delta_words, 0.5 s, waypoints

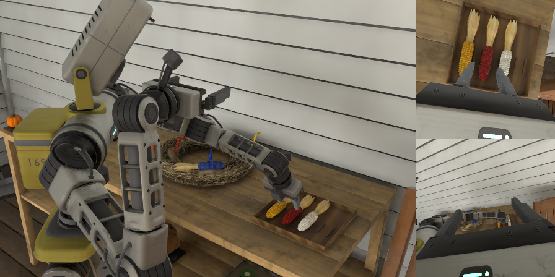R -19 282 865, 49 7 87, 87 4 -49, 110. L 255 779 1208, 31 87 39, 78 0 -63, 50. Base. Camera 864, 0 42 91, 100 0 0

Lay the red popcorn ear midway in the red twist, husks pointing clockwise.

R right 0 L down 56 near 2 tipaway 0 B500500500
